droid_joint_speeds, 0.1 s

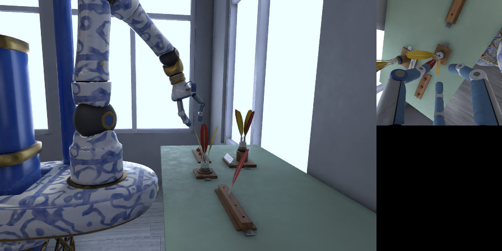R joints -53 -3 -6 125 -23 49 -112, 361 215 222, 35 -5 -94, -93 12 -35, 42, tips 0 -29 147, 25 15 147, -25 15 147. Torso joints 496. Base. Camera 225 -685 345, 13 98 -16, 99 -13 2

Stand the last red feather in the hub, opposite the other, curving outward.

[0.15, 0.16, -0.02, -0.30, -0.10, 0.50, 1.06, 0.70, 0.000, 0.000, 0.000, 0.000, 0.000, 0.000, 0.000, 0.000, 0.000, 0.000, 0.000, 0.000, 0.00]
